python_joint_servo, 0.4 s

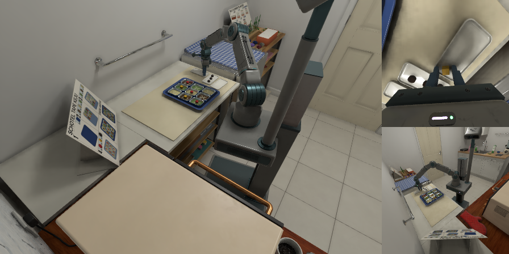R joints 61 56 20 74 -21 54 -61, 470 -474 31, -1 0 -100, 43 -90 0, 31. Torso joints 498. Base. Camera 26 967 872, 25 -68 -69, -93 -38 3
arm.servo_j([1.059, 0.971, 0.357, 1.298, -0.373, 0.944, -1.072])
arm.gripper.move(0.031)
torso.move(0.498)
base.move(0.000, 0.000, 0.000)

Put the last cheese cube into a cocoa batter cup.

arm.servo_j([1.058, 0.975, 0.356, 1.295, -0.374, 0.941, -1.073])
arm.gripper.move(0.015)
